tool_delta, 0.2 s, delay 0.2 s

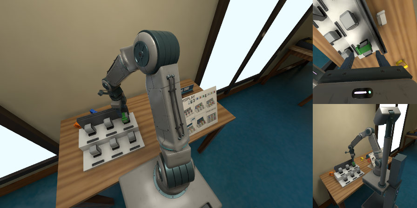R -220 576 464, 1 100 1, 3 -1 100, 66. Base. Camera 788, 0 74 67, 100 0 0

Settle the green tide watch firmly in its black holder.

R502498512500500453500 B500500500
